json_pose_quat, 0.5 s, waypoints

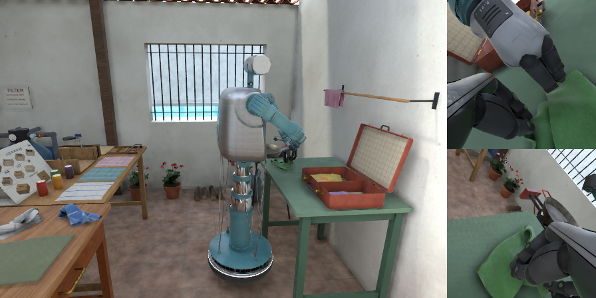R 358 175 63, 1 0 -100, -42 91 -1, 0, tips 15 45 124, 21 50 126, 5 46 125. L 415 232 60, 0 0 -100, -50 87 0, 0, tips 14 -37 126, 20 -52 126, 4 -52 127. Base. Camera -271 -1627 682, 9 96 -27, 100 -9 0
{"right": {"position": [0.358, 0.175, 0.063], "rotation": [0.003, -0.213, 0.977, -0.002], "gripper": 0.000, "thumb": [0.015, 0.045, 0.124], "index": [0.021, 0.050, 0.126], "middle": [0.005, 0.046, 0.125]}, "left": {"position": [0.415, 0.232, 0.060], "rotation": [0.001, -0.259, 0.966, -0.002], "gripper": 0.000, "thumb": [0.014, -0.037, 0.126], "index": [0.020, -0.052, 0.126], "middle": [0.004, -0.052, 0.127]}, "base": [0.000, 0.000, 0.000]}

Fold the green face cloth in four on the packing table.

{"right": {"position": [0.358, 0.174, 0.067], "rotation": [0.002, -0.213, 0.977, -0.002], "thumb": [0.016, 0.055, 0.120], "index": [0.021, 0.042, 0.122], "middle": [0.004, 0.046, 0.123]}, "left": {"position": [0.415, 0.232, 0.065], "rotation": [0.000, -0.259, 0.966, -0.002], "thumb": [0.019, -0.070, 0.111], "index": [0.019, -0.033, 0.117], "middle": [0.005, -0.039, 0.120]}}
